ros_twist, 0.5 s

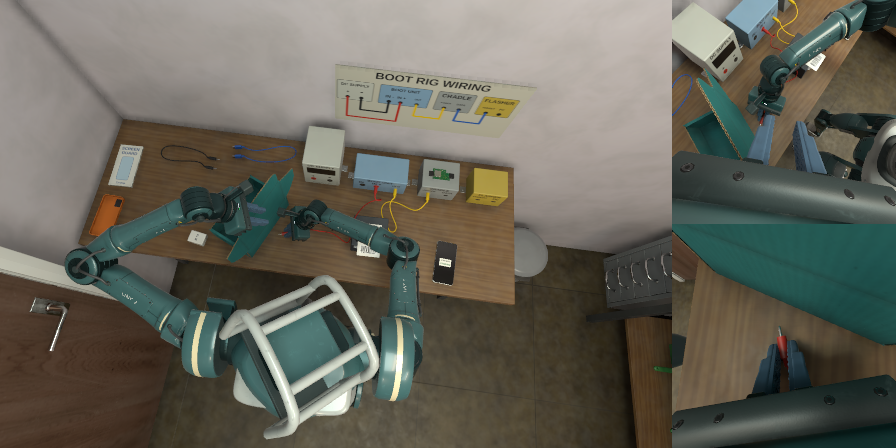R 428 133 15, -12 51 -85, 97 23 0, 11. L 364 154 357, 21 -50 -84, -93 -38 -1, 24. Base. Camera 47 -77 1322, 31 3 -95, 12 -99 0

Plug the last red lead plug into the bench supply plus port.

right_twist: {linear: {x: 0.014, y: -0.005, z: 0.071}, angular: {x: 0.05, y: 0.07, z: -0.33}}
right_gripper: {position: 0.000}
left_twist: {linear: {x: 0.000, y: 0.000, z: 0.000}, angular: {x: 0.00, y: 0.00, z: 0.00}}
left_gripper: {position: 0.024}
cmd_vel: {linear: {x: 0.000, y: 0.000}, angular: {z: 0.000}}
